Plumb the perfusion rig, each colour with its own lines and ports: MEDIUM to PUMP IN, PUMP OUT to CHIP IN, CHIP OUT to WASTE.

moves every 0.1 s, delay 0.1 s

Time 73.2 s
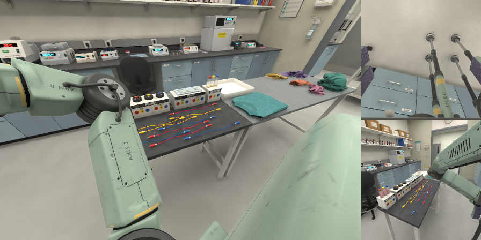C539 R408554245500600500578500562120e453532314 E461539

hold
B501498499
B503494495
B507487490
B511480485
B514473481
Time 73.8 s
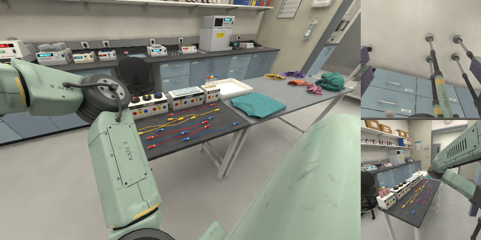C539 R408554245500600500578500562120e453532314 E461539

B516468477
B518464475
B519461472
B521459470
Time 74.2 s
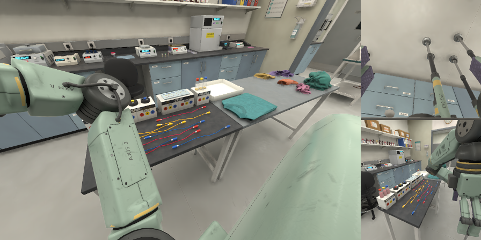C539 R408554245500600500578500562120e453532314 E461539

B522457468
B522456468
B521457469
B520459471
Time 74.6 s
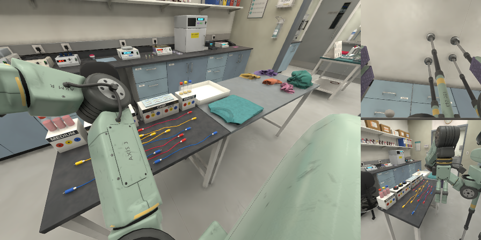C539 R408554245500600500578500562120e453532314 E461539

B518463473
B517467476
B514472480
B512478484
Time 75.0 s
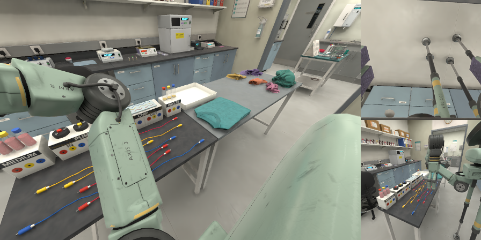C539 R408554245500600500578500562120e453532314 E461539

B508484488
B505491493
hold
hold
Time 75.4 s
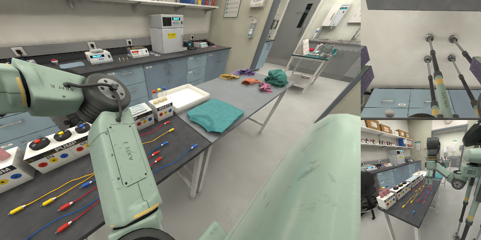C539 R408554245500600500578500562120e453532313 E461539

hold
hold
hold
E505501
E526505
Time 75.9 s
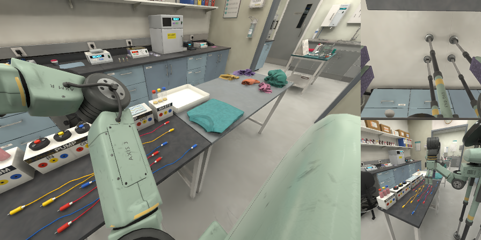C539 R408554245500600500578500562120e453532314 E461539

E558511
E592517
E618521
E626523
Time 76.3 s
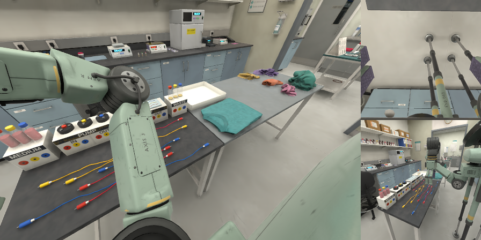C541 R413553262500600500588500547120e469531321 E472541

E617521
E590517
hold
hold
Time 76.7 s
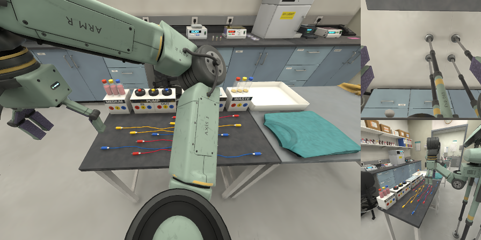C546 R438552300500600500600500500120e515529326 E500546

hold
hold
hold
hold
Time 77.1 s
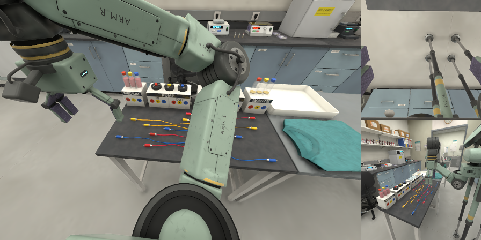C547 R444551305500600500600500491120e524529324 E505547

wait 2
R499501499499500500500
R498502496497501501500
R497503492495502502500e503501500
R495504488493504503500e505501499
R493504484490505504500e506502499
